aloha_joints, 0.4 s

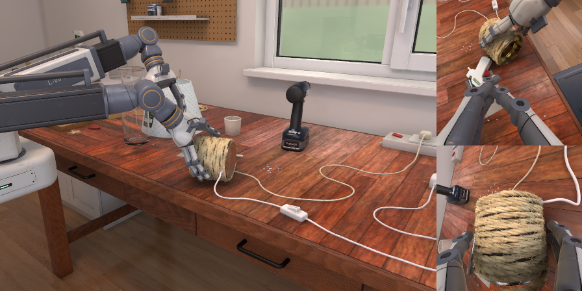R joints -62 92 247 6 -50 138, 418 575 73, 24 63 -74, 30 -77 -56, 125, tips 0 -70 146, 12 71 146, -12 72 147. L joints 81 106 60 34 -104 -8, 251 606 157, 54 -10 -84, -40 -91 -15, 0, tips 0 -26 138, 12 -24 156, -12 -23 155. Torso joints 483. Camera 1012 -130 422, -59 74 -33, 78 62 0
[1.420, 1.844, 0.060, 0.598, -1.811, -0.148, 0.00, 0.000, -0.026, 0.138, 0.012, -0.024, 0.156, -0.012, -0.023, 0.155, -1.090, 1.604, 0.247, 0.096, -0.870, 2.407, 0.99, 0.000, -0.070, 0.146, 0.012, 0.071, 0.146, -0.012, 0.072, 0.147, 0.483]

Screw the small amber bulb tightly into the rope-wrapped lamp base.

[1.420, 1.844, 0.060, 0.598, -1.811, -0.148, 0.00, 0.000, -0.031, 0.133, 0.012, -0.019, 0.154, -0.012, -0.016, 0.155, -1.088, 1.605, 0.247, 0.098, -0.872, 2.406, 1.00, 0.000, -0.080, 0.143, 0.012, 0.079, 0.143, -0.012, 0.079, 0.145, 0.483]
